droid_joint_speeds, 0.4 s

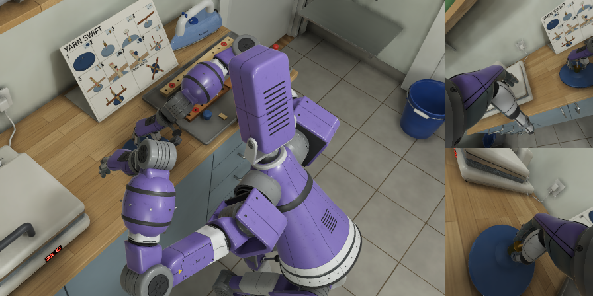R joints 136 31 -105 113 65 -58 63, 517 8 70, 0 -1 -100, 87 50 0, 22, tips 15 27 124, 24 63 125, 6 65 125, -10 41 58. L joints 153 72 -62 121 100 -110 50, 375 280 336, 0 0 -100, -100 0 0, 96, tips 15 12 123, 21 -106 124, 4 -106 125, -13 -107 122. Torso joints 346. Base. Camera -130 843 1465, 25 -55 -80, -86 -50 8

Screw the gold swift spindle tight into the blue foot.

[0.01, -0.66, 0.04, -0.33, 0.15, -1.35, 2.01, 0.93, 0.000, 0.000, 0.000, 0.000, 0.000, 0.000, 0.000, 0.000, 0.000, 0.000, 0.001, -0.003, 0.01, 0.00, 0.00, 0.00, 0.00, -0.01, 0.00, 0.00, 0.000, 0.000, 0.000, 0.000, 0.000, 0.000, 0.000, 0.000, 0.000, 0.000, 0.000, 0.000, -0.002, 0.000, 0.000, 0.000]
